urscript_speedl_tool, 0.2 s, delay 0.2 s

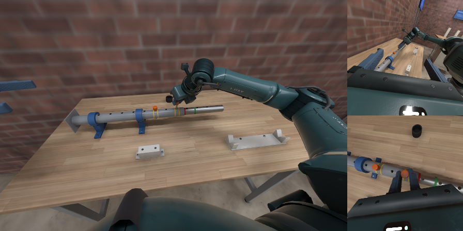R 16 296 445, -33 81 48, 84 2 54, 19. L -368 139 237, 91 7 41, 41 -1 -91, 110. Base. Camera 433, 0 65 76, 100 0 0

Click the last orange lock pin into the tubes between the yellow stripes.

speedl(in_tool([-0.025, 0.001, 0.035, 0.00, 0.00, 0.00]), a=5) # right
rq_move(254) # right
speedl(in_tool([0.000, 0.000, 0.000, 0.00, 0.00, 0.00]), a=5) # left
rq_move(0) # left
set_base([0.000, 0.000, 0.00])
